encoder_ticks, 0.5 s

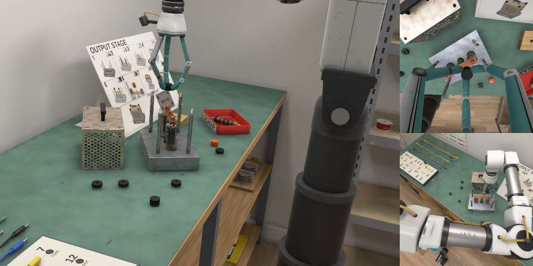R joints 56 61 -62 101 -106 91 -26, 475 -292 203, 0 0 -100, -47 -88 0, 17, tips 0 -14 198, 13 9 198, -14 8 199. Torso joints 541. Base. Camera 8 906 560, 27 -89 -36, -94 -32 9
2687,2736,1337,3193,836,3079,1757,17,0,-14,198,13,9,198,-14,8,199,541,0,0,2048

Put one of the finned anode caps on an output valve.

2686,2750,1341,3178,840,3072,1731,3,0,-5,195,-3,2,193,4,-1,192,541,0,0,2048
